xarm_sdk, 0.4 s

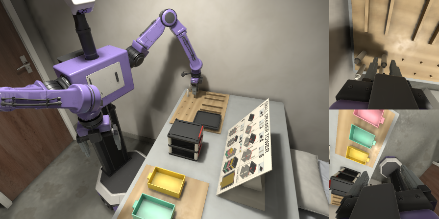R 474 -267 327, 0 0 -100, -58 -82 0, 94. L 308 554 62, 0 0 -100, 33 -95 0, 36. Base. Camera 941 -434 821, -55 57 -62, 75 65 -7
right.set_servo_cartesian([474.1, -267.2, 327.4, -179.9, 0.1, -35.2])
right.set_gripper_position(850)
left.set_servo_cartesian([307.5, 554.4, 62.2, -180.0, 0.2, 19.1])
left.set_gripper_position(323)
base.move(0.0, 0.0, 0.0)

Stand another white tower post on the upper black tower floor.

right.set_servo_cartesian([473.6, -267.0, 327.7, -179.9, 0.1, -35.2])
left.set_servo_cartesian([307.6, 554.5, 42.0, -180.0, 0.0, 18.9])
base.move(-0.1, 0.0, 0.0)
